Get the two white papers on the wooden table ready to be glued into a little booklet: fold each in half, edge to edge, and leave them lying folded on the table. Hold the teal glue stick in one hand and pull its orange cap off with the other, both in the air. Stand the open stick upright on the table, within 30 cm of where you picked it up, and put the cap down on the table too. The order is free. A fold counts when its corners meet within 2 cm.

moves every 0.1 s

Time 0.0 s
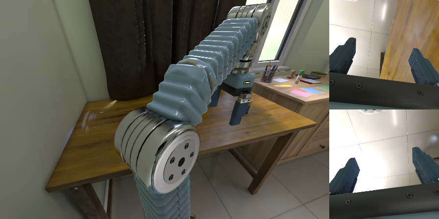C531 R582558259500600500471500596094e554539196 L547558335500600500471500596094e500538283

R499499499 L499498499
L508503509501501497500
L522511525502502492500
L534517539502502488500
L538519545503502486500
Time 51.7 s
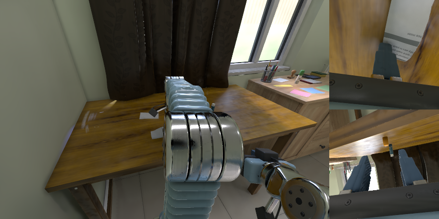C531 R564586321508550586400500509050e547538194 L510603363500600500474500597000e514537283

L479492493
L481505495
L490513497
L498512499
hold
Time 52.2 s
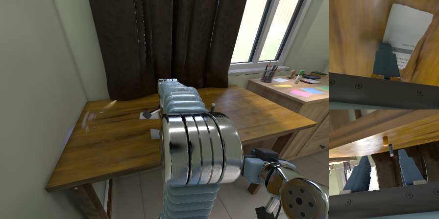C531 R564586321508550586400500509050e547538194 L504606362500600500475500597000e513537282

L500494499
L498487498e504500499
L488486496
L480492494
L482505495
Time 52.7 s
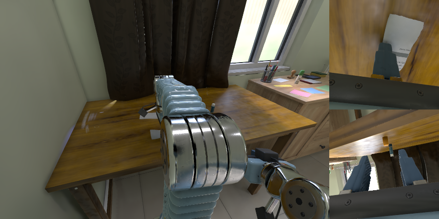C531 R564586321508550586400500509050e547538194 L500603360500600500474500597000e513537281

L491513497
L498513499
L499505499
L499494499
L499484497
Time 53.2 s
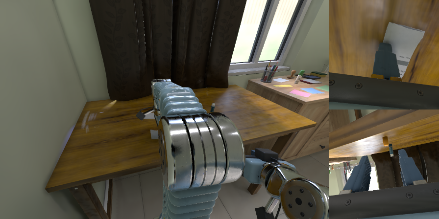C531 R564586321508550586400500509050e547538194 L499605360500600500474500597000e513537281

L497467488e505501488
L496458478e508501480
L496466480
hold
hold
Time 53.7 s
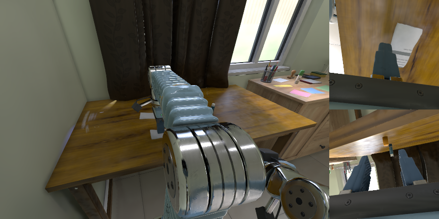C531 R564586321508550586400500509050e547538194 L498593354500600500475500597000e515537276

hold
hold
L493490513500500500540
L486482527500500500540
L481477537500500500540
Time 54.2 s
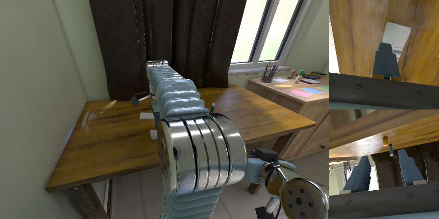C531 R564586321508550586400500509050e547538194 L494589360500600500474500597000e513537281

L480477538500500500540
L480477538500500500540
L481479535500500500540
L487485524501500500540
L494492511501500500540
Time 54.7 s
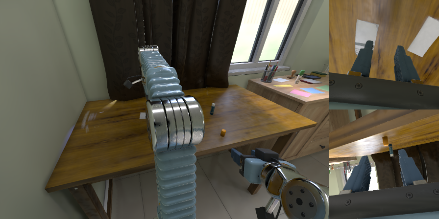C532 R564586321508550586400500509050e547538193 L487581375500600500474500597046e506539299

L499497501501500500540
L500498499500500500540
hold
hold
hold
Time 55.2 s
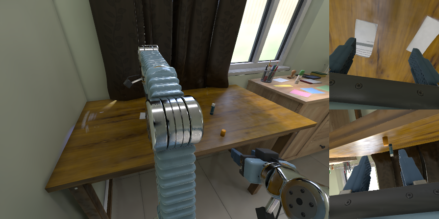C531 R564586321508550586400500509050e547538193 L487580375500600500474500597094e506539300

hold
hold
hold
hold
hold
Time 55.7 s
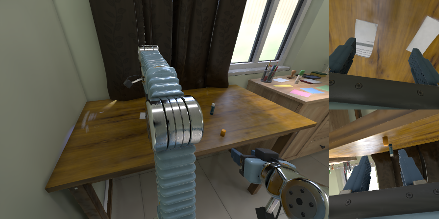C531 R564586321508550586400500509050e547538193 L487580375500600500474500597094e506539300

hold
hold
hold
hold
hold
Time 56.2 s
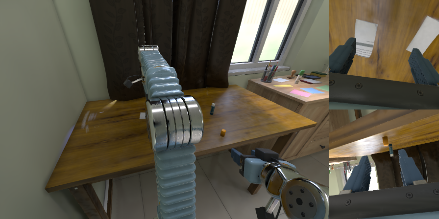C531 R564586321508550586400500509050e547538193 L487580375500600500474500597094e506539300

done
